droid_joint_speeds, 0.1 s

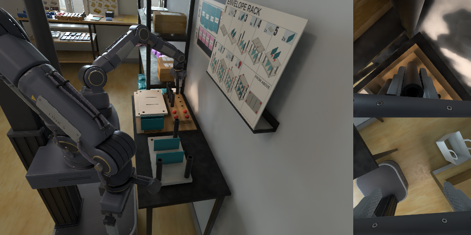R joints 16 -11 -30 121 -23 56 -17, 209 -450 242, 0 0 -100, -33 -95 0, 110. L joints 27 51 -6 59 -20 52 25, 572 522 109, 12 12 -99, 72 -69 0, 24. Torso joints 517. Base. Camera 250 -751 772, 21 78 -59, 98 -19 9

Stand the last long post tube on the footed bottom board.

[0.00, 0.00, 0.00, 0.00, 0.00, 0.00, 0.00, 0.00, -0.03, -0.09, 0.00, 0.00, 0.01, 0.10, -0.01, 1.00, 0.001, 0.000, 0.000, 0.00]
